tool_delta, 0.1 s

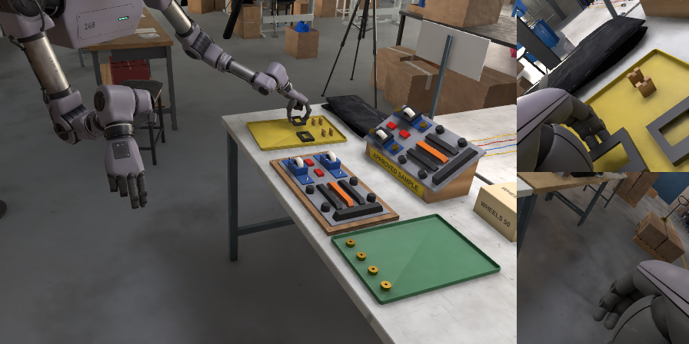R -264 559 832, 0 100 0, 36 0 -93, 29, tips 15 25 124, 22 69 125, 5 69 125, -11 40 66, -27 38 60. L 180 724 1685, 0 100 0, -96 0 -27, 46, tips 14 -17 124, 23 -77 125, 5 -77 125, -11 -40 61, -27 -38 55. Base. Camera 773, 1 50 86, 100 -2 0

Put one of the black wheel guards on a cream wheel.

R500501500500500500501t500500500i500500500m500499500r500500499l500500499 L545501477500500499485t502480497i499510499m500511497r500500499l500500499 B500500500
